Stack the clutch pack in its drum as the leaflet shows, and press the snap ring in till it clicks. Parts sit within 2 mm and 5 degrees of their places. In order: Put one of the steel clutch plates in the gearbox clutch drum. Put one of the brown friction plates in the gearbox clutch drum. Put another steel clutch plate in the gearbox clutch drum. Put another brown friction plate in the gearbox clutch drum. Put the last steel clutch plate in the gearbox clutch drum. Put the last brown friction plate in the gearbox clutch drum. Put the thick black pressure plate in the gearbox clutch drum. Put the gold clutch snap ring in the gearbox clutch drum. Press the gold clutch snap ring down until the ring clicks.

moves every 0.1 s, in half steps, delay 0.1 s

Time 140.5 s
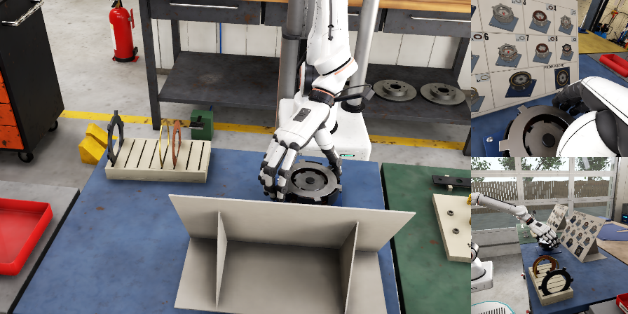C537 R545693480514594468416495446136t521474670i530654673m505658673r482659668l460656640e569608621

Ri500481504
Ri500481504
Ri500481504
Ri499481503
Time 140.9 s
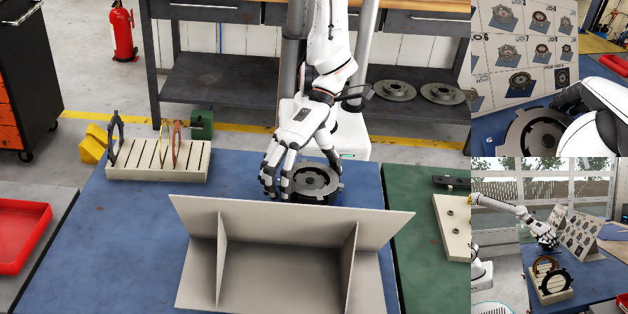C537 R545693480514594468416494446136t521471669i531644677m505658673r482659668l460656640e569608621

Ri499482503
Rt500505502
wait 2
R498500500500496500500
R498500498500492500500
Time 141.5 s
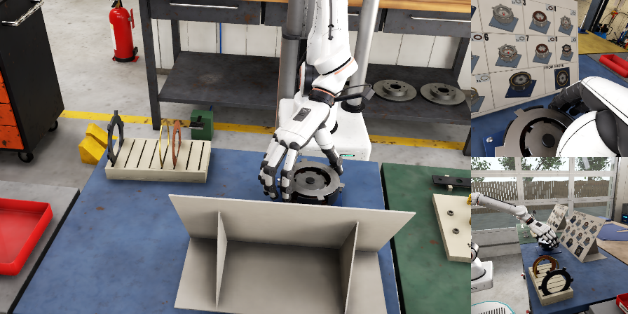C537 R545693480514594468416494446136t521470668i531642677m505658673r482659668l460656640e569608621

R496500499500490500500
R495500497500488500500
R496500499500488500500
R496500499500492500500
